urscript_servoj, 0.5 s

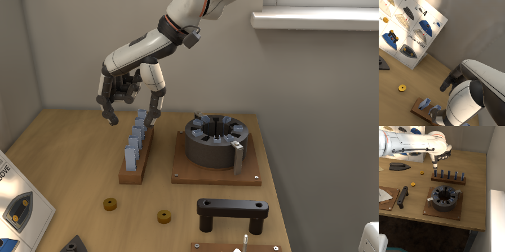R joints 41 16 100 30 40 -72, 612 -345 147, 5 0 -100, 99 -12 5, 32, tips 22 28 176, 22 102 177, 9 62 105, -14 57 93, -30 56 85. Torso joints 418. Base. Camera 551 370 518, -8 -87 -48, -100 8 1
servoj([0.7139, 0.2864, 1.7534, 0.5195, 0.7028, -1.2637])
rq_move(195)
set_thumb([0.022, 0.028, 0.176])
set_index([0.022, 0.102, 0.177])
set_middle([0.009, 0.062, 0.105])
set_ring([-0.014, 0.057, 0.093])
set_little([-0.030, 0.056, 0.085])
set_torso([0.418])
set_base([0.000, 0.000, 0.0000])

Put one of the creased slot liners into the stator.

servoj([0.7137, 0.2887, 1.7730, 0.5733, 0.6650, -1.3003])
rq_move(192)
set_index([0.022, 0.105, 0.178])
set_middle([0.008, 0.062, 0.105])
set_ring([-0.014, 0.057, 0.094])
set_little([-0.030, 0.056, 0.084])
set_base([0.000, 0.000, -0.0001])
